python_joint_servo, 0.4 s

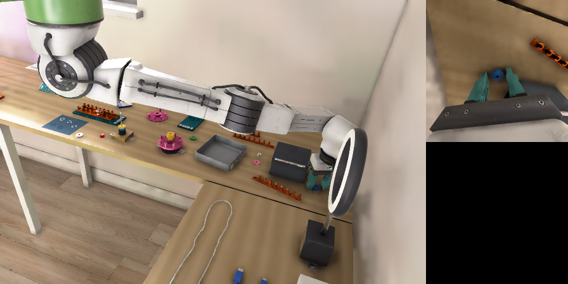R joints 56 79 -105 43 101 -68 -60, 870 -420 17, 10 10 -99, -71 70 0, 40. Torso joints 385. Base. Camera 7 -635 684, 66 51 -55, 64 -76 7
arm.servo_j([0.974, 1.384, -1.834, 0.753, 1.767, -1.179, -1.043])
arm.gripper.move(0.040)
torso.move(0.385)
base.move(0.000, 0.000, 0.000)

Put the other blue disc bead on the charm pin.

arm.servo_j([0.974, 1.381, -1.834, 0.752, 1.764, -1.176, -1.042])
